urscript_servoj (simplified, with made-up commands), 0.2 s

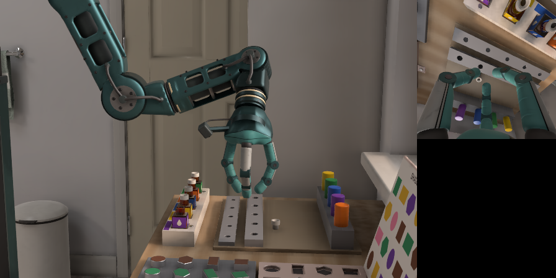R joints -5 18 93 -43 -112 -96, 467 -38 92, 0 0 -100, 10 99 0, 28, tips 0 -22 152, 19 11 152, -19 11 152. Torso joints 704. Base. Camera 471 -1232 422, -7 98 -19, 100 7 0
servoj([-0.0806, 0.3134, 1.6163, -0.7520, -1.9620, -1.6756])
rq_move(207)
set_thumb([0.000, -0.022, 0.152])
set_index([0.019, 0.011, 0.152])
set_middle([-0.019, 0.011, 0.152])
set_torso([0.704])
set_base([0.000, 0.000, 0.0000])

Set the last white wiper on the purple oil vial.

servoj([-0.0689, 0.4214, 1.4119, -0.7258, -1.9789, -1.5011])
set_middle([-0.019, 0.012, 0.152])
set_base([0.000, 0.000, -0.0003])
